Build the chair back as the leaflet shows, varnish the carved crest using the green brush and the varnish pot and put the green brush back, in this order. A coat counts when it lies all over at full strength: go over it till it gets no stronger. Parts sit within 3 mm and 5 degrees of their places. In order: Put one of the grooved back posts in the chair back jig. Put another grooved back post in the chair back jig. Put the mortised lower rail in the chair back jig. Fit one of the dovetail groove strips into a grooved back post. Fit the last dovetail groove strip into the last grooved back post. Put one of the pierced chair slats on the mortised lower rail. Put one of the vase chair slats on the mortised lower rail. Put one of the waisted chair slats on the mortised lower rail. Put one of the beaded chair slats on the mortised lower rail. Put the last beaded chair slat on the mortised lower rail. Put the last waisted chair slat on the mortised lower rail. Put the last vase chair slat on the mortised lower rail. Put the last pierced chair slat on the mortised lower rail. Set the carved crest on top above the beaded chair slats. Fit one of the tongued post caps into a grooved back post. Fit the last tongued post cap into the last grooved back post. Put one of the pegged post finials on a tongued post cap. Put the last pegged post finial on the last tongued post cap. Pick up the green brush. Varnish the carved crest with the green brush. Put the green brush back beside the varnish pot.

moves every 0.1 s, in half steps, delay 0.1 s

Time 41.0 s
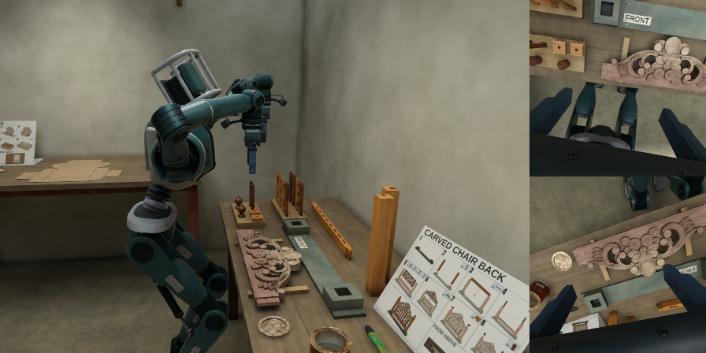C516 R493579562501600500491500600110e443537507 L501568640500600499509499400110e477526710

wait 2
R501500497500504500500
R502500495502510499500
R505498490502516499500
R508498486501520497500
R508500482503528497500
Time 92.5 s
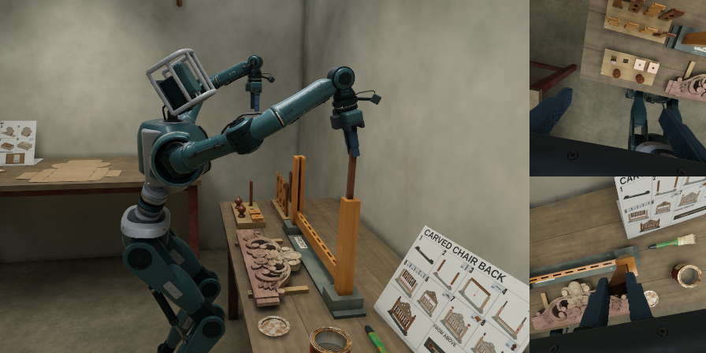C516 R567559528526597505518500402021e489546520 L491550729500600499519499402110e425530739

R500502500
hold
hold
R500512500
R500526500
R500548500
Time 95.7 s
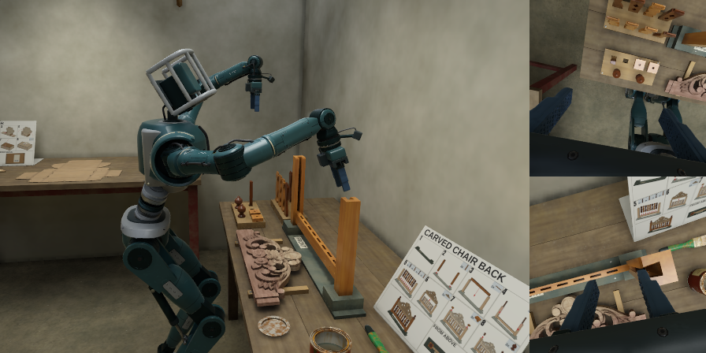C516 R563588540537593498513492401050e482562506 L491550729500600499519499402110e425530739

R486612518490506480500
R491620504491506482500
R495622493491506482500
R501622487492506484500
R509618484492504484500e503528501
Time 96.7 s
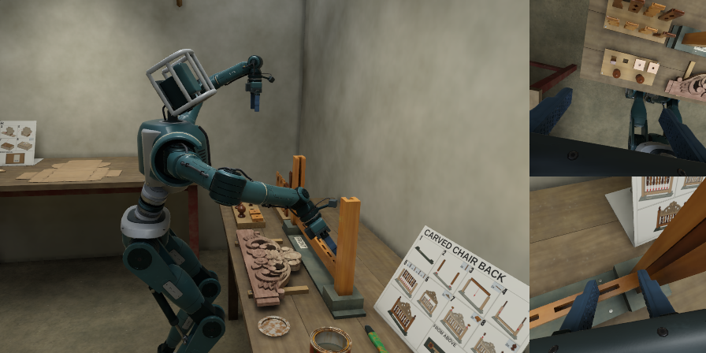C516 R565643541561577480499476403050e479578503 L491550729500600499519499402110e425530739

R513512489
R508508493
hold
R501502497
hold
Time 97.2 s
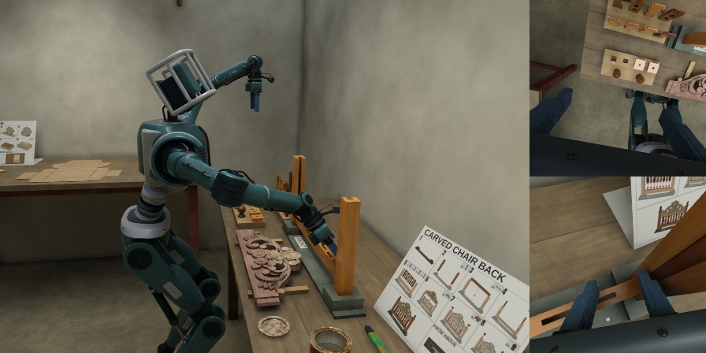C516 R567646539561576480499476403049e480579503 L491550729501600499519499402110e425530739

hold
R493492505 L500516500500500500460
R484484513 L500536500500500500460
R472476522501500504500 L497566503499500503460e496540529
R459478522505502513500 L496592506498500507460
R442492521512504530500 L494614507497500510460
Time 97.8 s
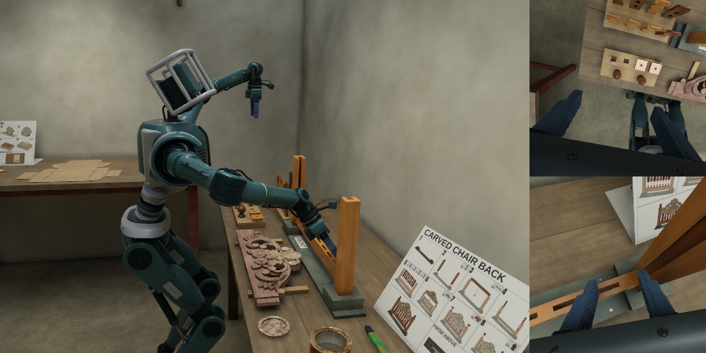C516 R563643541559578480499476403050e479578502 L491561729499600499519499402083e424535743

R422506515517506545500 L493622505498500511466
R406512513520506552500 L493624505497500514500e497546520
R400516513522506556500 L493624505497502514500
R399516511521506554500 L493626505498502511500
R409514510518506547500 L491626505496500512500e512552515
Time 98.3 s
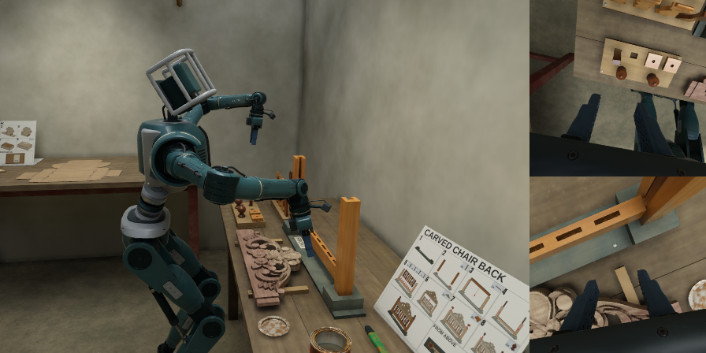C516 R540645545520598493500493400050e475576500 L489594731487599497518499402044e424548749

R432510507512504530500 L491626505497500514500e518556512
R455508505506502515500 L493626505498500511500e516550509
R477504502 L495614504499500509500e515540505
R493502498e500494500 L495602504498500507500e519542503
L499576503e514536503
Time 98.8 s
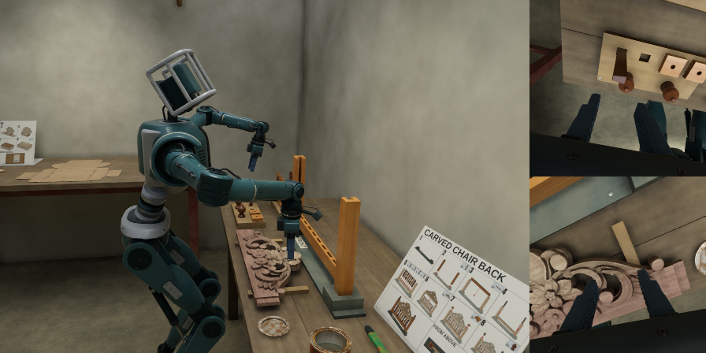C516 R526647547501600500499500400050e471577497 L487628732476597495518500402044e428561752

L499546503
L500520500
R500500500
hold
L500500500
L500502500
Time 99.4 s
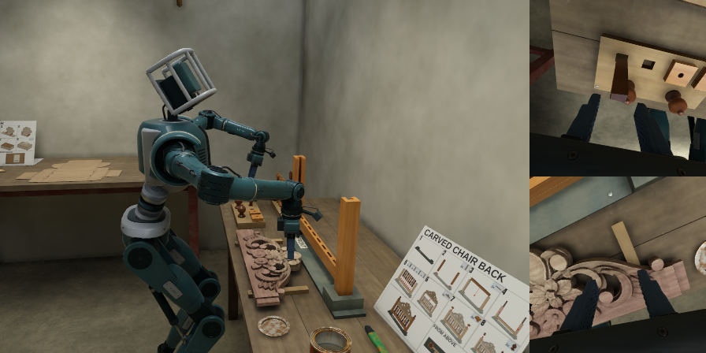C516 R526647547501600500499500400050e471575497 L487637732475597495519499402044e430566753

L500514500
L500526500
L500530500500502500500
L500528500500502500460
L499518498500500500460
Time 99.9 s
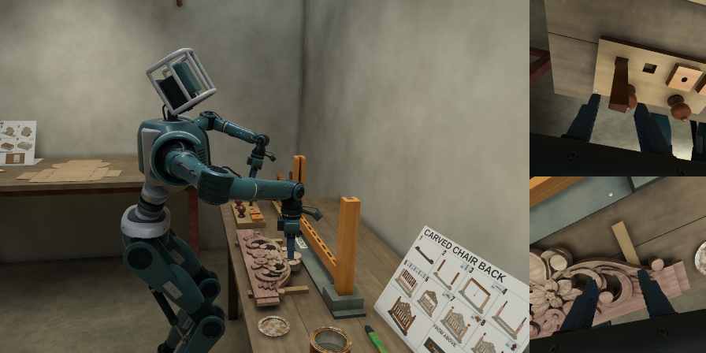C516 R526647547501600500499500400050e471575497 L487642732475597495518499402044e431567753

L500506500500500500460
L500500500
hold
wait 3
L500498500
L500486500
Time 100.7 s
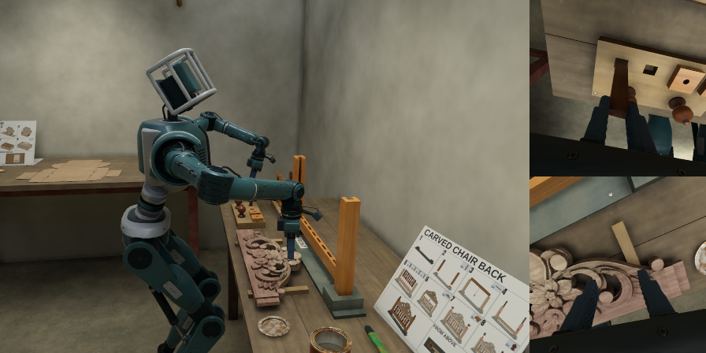C516 R526647547501600500499500400050e471575497 L487643732475597495518499402021e431568752

L500470500
L500450500500498500500
L502436495501494502500
L511416483501482502500e500472496
L520404469500466500500e508466493
